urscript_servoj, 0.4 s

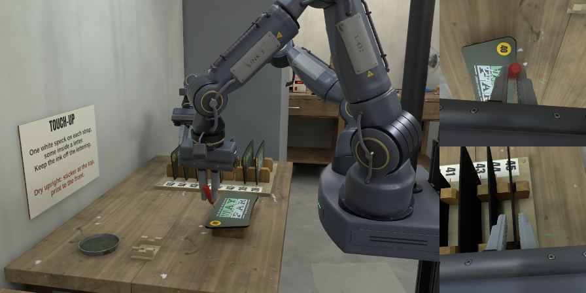R joints 18 51 15 62 8 70 79, 604 -185 100, 1 63 -78, 100 -1 0, 16. L joints -33 29 -54 110 19 50 60, 420 249 98, 3 -19 -98, 100 -3 4, 12. Torso joints 471. Base. Camera 226 1068 415, 20 -95 -24, -98 -20 -1
servoj([0.3077, 0.8954, 0.2565, 1.0897, 0.1381, 1.2133, 1.3813]) # right
rq_move(219) # right
servoj([-0.5825, 0.4995, -0.9349, 1.9135, 0.3336, 0.8654, 1.0422]) # left
rq_move(228) # left
set_torso([0.471])
set_base([0.000, 0.000, 0.0000])

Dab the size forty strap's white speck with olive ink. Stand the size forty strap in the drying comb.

servoj([0.1918, 0.7668, 0.2346, 1.1697, 0.1182, 1.2187, 1.5129]) # right
rq_move(126) # right
servoj([-0.3872, 0.5605, -0.8701, 1.6711, 0.3998, 0.9760, 0.9360]) # left
rq_move(254) # left
